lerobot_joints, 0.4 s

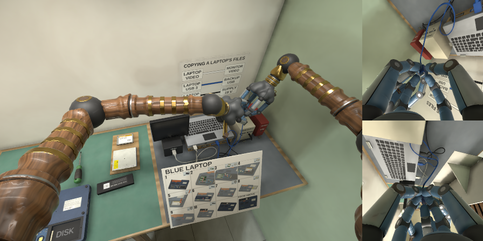R joints 52 74 -80 74 107 -96 -137, 720 -313 266, -24 52 -82, -89 23 40, 6, tips 0 -12 175, 9 0 174, 3 14 177, -13 -3 176. L joints 14 75 -93 102 38 -51 39, 701 -282 282, 47 -62 -63, -24 59 -77, 25, tips 0 23 177, 23 1 177, 0 -22 177, -22 0 177. Torso joints 439. Base. Camera 119 -4 863, 68 0 -74, 0 -100 0
{"right_j1.pos": 52.1, "right_j2.pos": 74.5, "right_j3.pos": -80.4, "right_j4.pos": 73.7, "right_j5.pos": 107.1, "right_j6.pos": -96.4, "right_j7.pos": -136.8, "right_grip.pos": 3, "right_thumb_x.pos": 0.0, "right_thumb_y.pos": -12.3, "right_thumb_z.pos": 175.2, "right_index_x.pos": 8.6, "right_index_y.pos": -0.3, "right_index_z.pos": 173.6, "right_middle_x.pos": 3.3, "right_middle_y.pos": 13.6, "right_middle_z.pos": 176.8, "right_ring_x.pos": -13.1, "right_ring_y.pos": -3.1, "right_ring_z.pos": 176.5, "left_j1.pos": 14.2, "left_j2.pos": 74.6, "left_j3.pos": -93.5, "left_j4.pos": 101.9, "left_j5.pos": 37.9, "left_j6.pos": -50.5, "left_j7.pos": 39.5, "left_grip.pos": 13, "left_thumb_x.pos": 0.0, "left_thumb_y.pos": 22.7, "left_thumb_z.pos": 177.3, "left_index_x.pos": 23.3, "left_index_y.pos": 1.0, "left_index_z.pos": 177.3, "left_middle_x.pos": 0.2, "left_middle_y.pos": -22.3, "left_middle_z.pos": 176.9, "left_ring_x.pos": -21.6, "left_ring_y.pos": 0.0, "left_ring_z.pos": 177.3, "t1.pos": 438.7, "forward.pos": 0.0, "left.pos": 0.0, "turn_left.pos": 0.0}

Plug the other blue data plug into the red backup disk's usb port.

{"right_j1.pos": 52.1, "right_j2.pos": 74.4, "right_j3.pos": -80.4, "right_j4.pos": 73.8, "right_j5.pos": 107.1, "right_j6.pos": -96.4, "right_j7.pos": -136.8, "right_grip.pos": 0, "right_thumb_x.pos": 0.0, "right_thumb_y.pos": -3.8, "right_thumb_z.pos": 170.1, "right_index_x.pos": -3.2, "right_index_y.pos": 0.2, "right_index_z.pos": 165.9, "right_middle_x.pos": 0.2, "right_middle_y.pos": -4.6, "right_middle_z.pos": 165.9, "right_ring_x.pos": 4.5, "right_ring_y.pos": -0.1, "right_ring_z.pos": 165.6, "left_j1.pos": 13.9, "left_j2.pos": 74.1, "left_j3.pos": -93.3, "left_j4.pos": 101.4, "left_j5.pos": 37.5, "left_j6.pos": -50.5, "left_j7.pos": 39.3, "left_grip.pos": 14, "left_thumb_x.pos": 0.0, "left_thumb_y.pos": 24.7, "left_thumb_z.pos": 179.0, "left_index_x.pos": 25.8, "left_index_y.pos": -0.2, "left_index_z.pos": 179.1, "left_middle_x.pos": 0.3, "left_middle_y.pos": -25.2, "left_middle_z.pos": 178.7, "left_ring_x.pos": -24.4, "left_ring_y.pos": 0.0, "left_ring_z.pos": 178.9, "t1.pos": 438.7, "forward.pos": 0.0, "left.pos": 0.0, "turn_left.pos": 0.0}
